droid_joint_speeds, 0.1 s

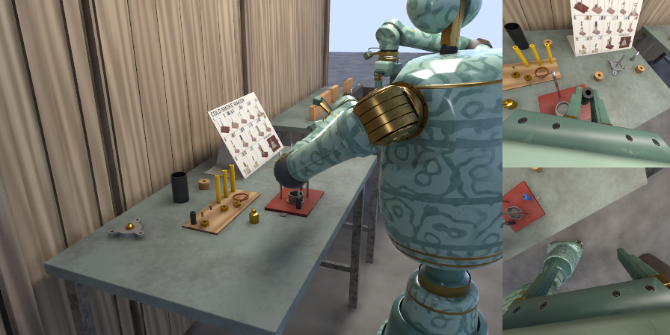R joints 111 65 -87 111 -124 129 -10, 422 -326 337, 0 1 -100, 18 -98 -1, 110. L joints 59 6 -69 109 46 -122 -71, 509 -38 222, 79 -8 -61, -10 -99 0, 17. Torso joints 352. Base. Camera -411 986 654, 72 -60 -36, -65 -76 -4

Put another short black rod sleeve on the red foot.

[0.00, 0.00, 0.00, -0.01, 0.00, 0.00, 0.00, 0.00, 0.05, 0.02, -0.04, -0.13, -0.07, 0.21, -0.08, 0.89, 0.000, 0.000, 0.000, 0.00]
